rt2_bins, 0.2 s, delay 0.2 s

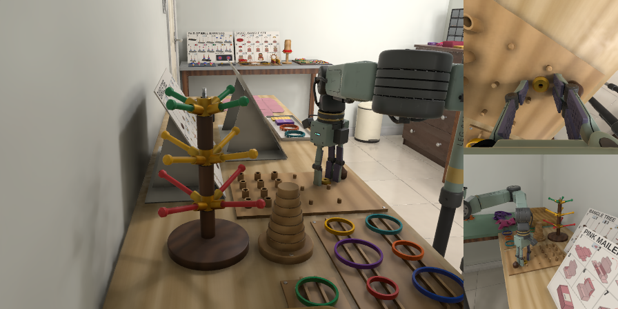R 374 -343 18, 0 0 -100, -100 3 0, 46. Base. Camera 1105 224 399, -57 -75 -34, -80 60 0

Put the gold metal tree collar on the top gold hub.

0 128 128 128 128 128 128 179 128 128 128
